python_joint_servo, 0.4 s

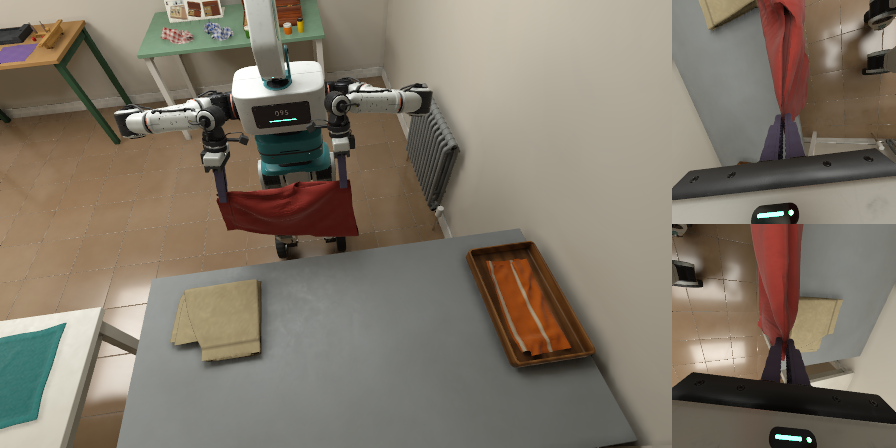R joints 118 47 -89 118 95 -100 -17, 437 -213 331, 34 -13 -93, 94 -3 35, 9. L joints 110 48 -80 119 95 -99 -20, 435 185 332, 34 1 -94, -94 3 -34, 5. Torso joints 384. Base. Camera 1168 112 1143, -58 3 -82, 11 99 -4
right.servo_j([2.062, 0.826, -1.561, 2.068, 1.663, -1.751, -0.299])
right.gripper.move(0.009)
left.servo_j([1.927, 0.835, -1.392, 2.073, 1.663, -1.736, -0.356])
left.gripper.move(0.005)
torso.move(0.384)
base.move(0.000, 0.000, 0.000)

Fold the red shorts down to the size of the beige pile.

right.servo_j([2.062, 0.823, -1.561, 2.067, 1.663, -1.753, -0.296])
right.gripper.move(0.004)
left.servo_j([1.928, 0.837, -1.390, 2.075, 1.664, -1.736, -0.356])
left.gripper.move(0.007)
base.move(-0.001, 0.000, -0.009)
